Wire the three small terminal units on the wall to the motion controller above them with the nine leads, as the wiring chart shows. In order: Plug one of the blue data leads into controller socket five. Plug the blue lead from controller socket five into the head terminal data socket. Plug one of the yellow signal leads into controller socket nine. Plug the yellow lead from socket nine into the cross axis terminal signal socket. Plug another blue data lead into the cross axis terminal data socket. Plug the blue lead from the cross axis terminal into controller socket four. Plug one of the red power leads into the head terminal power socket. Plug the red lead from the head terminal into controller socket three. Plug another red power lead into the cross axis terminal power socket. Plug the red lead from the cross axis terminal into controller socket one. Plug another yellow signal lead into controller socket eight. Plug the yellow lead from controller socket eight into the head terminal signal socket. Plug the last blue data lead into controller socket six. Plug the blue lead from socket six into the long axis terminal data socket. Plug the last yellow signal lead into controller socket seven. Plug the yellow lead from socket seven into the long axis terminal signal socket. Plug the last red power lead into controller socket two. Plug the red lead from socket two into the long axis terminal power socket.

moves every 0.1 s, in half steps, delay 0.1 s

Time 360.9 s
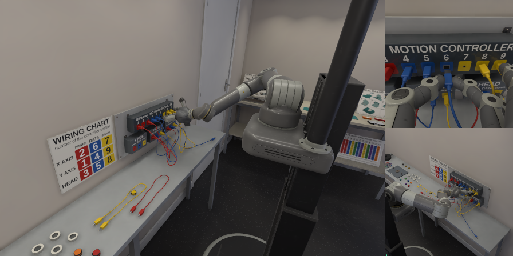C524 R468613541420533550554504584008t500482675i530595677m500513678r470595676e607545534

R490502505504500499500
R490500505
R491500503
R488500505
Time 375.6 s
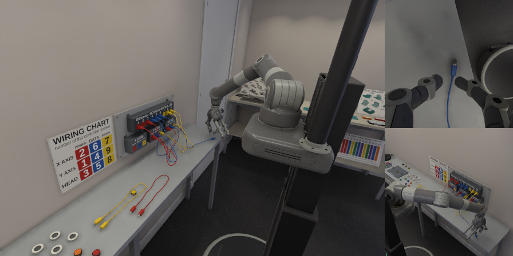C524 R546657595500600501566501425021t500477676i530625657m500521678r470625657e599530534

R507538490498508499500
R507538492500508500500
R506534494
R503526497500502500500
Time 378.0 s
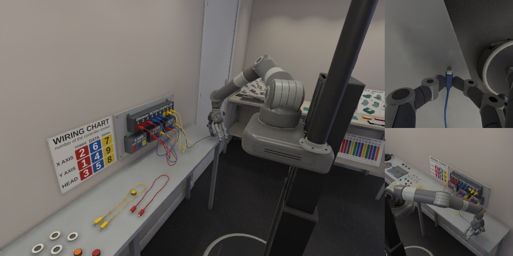C524 R548659592501600500562500421008t500483675i530602673m500515678r470602673e599530534

R472410470500478494500
R463406457500470492500e489428480
R459402451499466489500e486430477
R457402451500466487500e479430474
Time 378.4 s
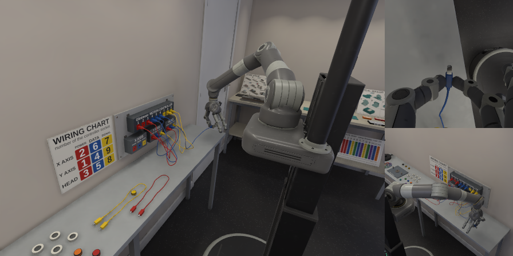C524 R542641586505600502573498432008t500483675i530600675m500515678r470600675e598514531

R456404453501466490500
R457404451501466490500
R453404448503464490500
R450410445504464489500
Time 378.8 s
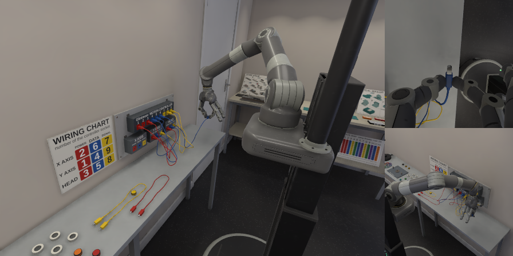C524 R532617574512599507590492456008t500483675i530600675m500515678r470600675e594498524

R446418437504462489500e473448464
R438428428505460489500e473454464
R436444423507460490500
R431458418507460492500
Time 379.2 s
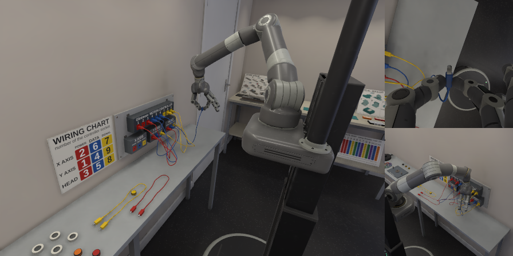C524 R519599560517597516598486484008t500483675i530600675m500515678r470600675e588485515

R426470414507458492500
R425480412509460492500e452482479
R425486410508460494500e452488481
R427488412508460494500e450490478
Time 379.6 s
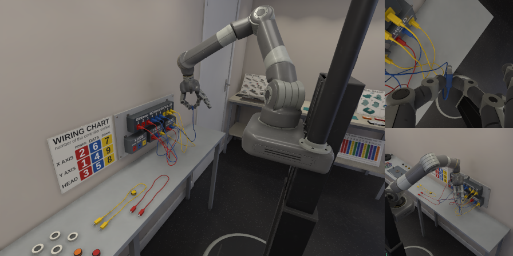C524 R503593541516595528597480514008t500483675i530600675m500515678r470600675e578478509

R427486412510460495500e448492478
R425486410511460497500e449494476
R427488410511460499500e449496476
R429488411511460499500e448498478
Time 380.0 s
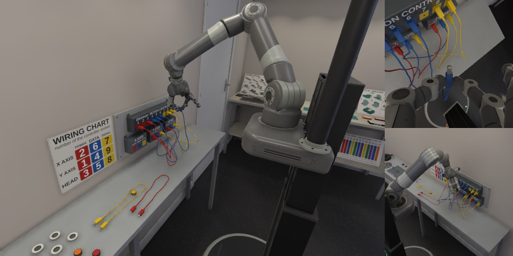C524 R486590522508591540587474542008t500483675i530600675m500515678r470600675e566476504

R427486412511460499500e448502478
R427488412511460499500e449504476
R429488413510458501500e451506476
R429486413510458503500e454508479
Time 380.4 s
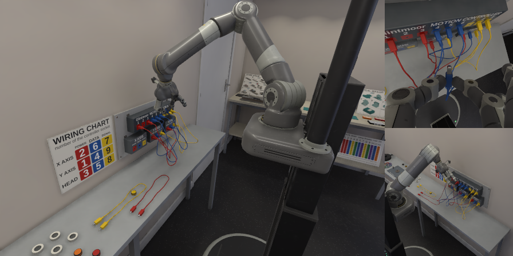C524 R469587502496588548570468564008t500483675i530600675m500515678r470600675e554477498

R426490422510462503500e451516483
R423494438510466503500e450524486
R420502460507472504500e451532495
R419506483503480503500e456536501
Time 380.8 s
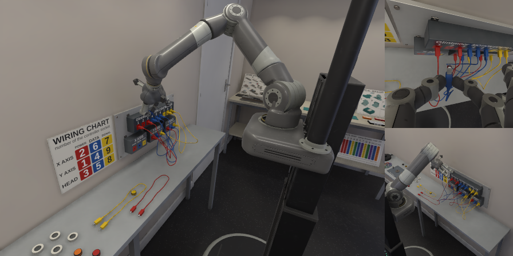C524 R451585487480584551550463579008t500483675i530600675m500515678r470600675e542480494

R427512505501488503500e459540504
R435514520501494503500e466542508
R442514526e470538509
R452514527e475534507
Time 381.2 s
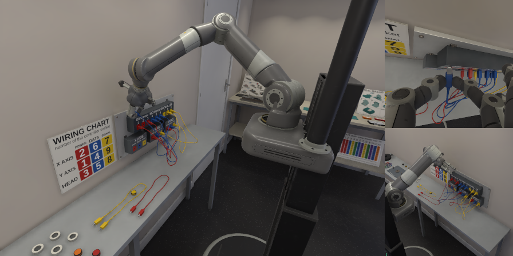C524 R435588488476583551543462582008t500483675i530600675m500515678r470600675e532489495

R464512520e484526505
R477508514
R491502510
R499500504
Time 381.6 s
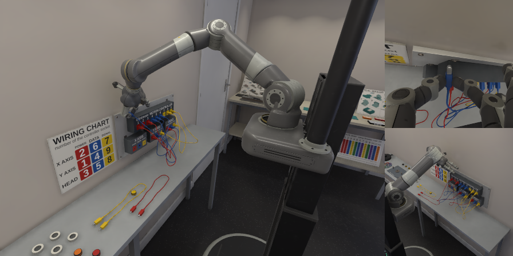C524 R428590492476583551543462582008t500483675i530600675m500515678r470600675e528495495

hold
hold
R501508504
R500516508t500506498m500490496
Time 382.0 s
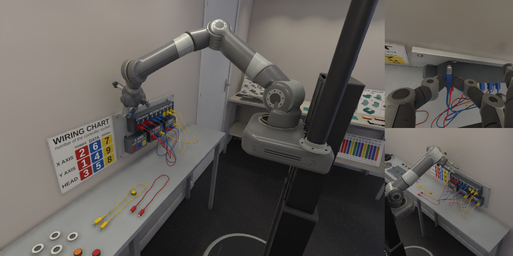C524 R428590492475583551543463582008t500483675i530600675m500515678r470600675e528495495

R500516508
R501510504m500491497
R499506504
R497506503
